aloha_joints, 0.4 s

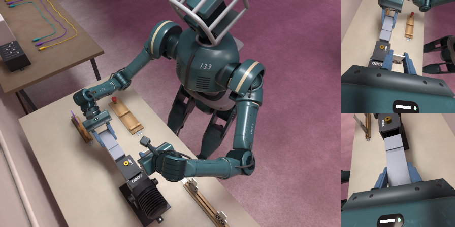R joints 40 25 -18 92 -104 90 -45, 528 -121 138, 16 74 -66, 98 -21 0, 48. L joints 68 28 -36 80 -78 101 -52, 507 98 270, -15 -72 -68, -98 21 0, 27. Torso joints 380. Base. Camera 751 418 1008, -46 -39 -79, -65 76 0
[1.190, 0.489, -0.629, 1.388, -1.354, 1.764, -0.906, 0.25, 0.690, 0.437, -0.314, 1.613, -1.815, 1.577, -0.791, 0.43, 0.380, 0.000, 0.000, 0.000]

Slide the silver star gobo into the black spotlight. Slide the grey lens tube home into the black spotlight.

[1.236, 0.437, -0.654, 1.248, -1.373, 1.776, -0.982, 0.00, 0.688, 0.437, -0.311, 1.614, -1.812, 1.576, -0.792, 0.34, 0.380, 0.000, 0.000, 0.000]
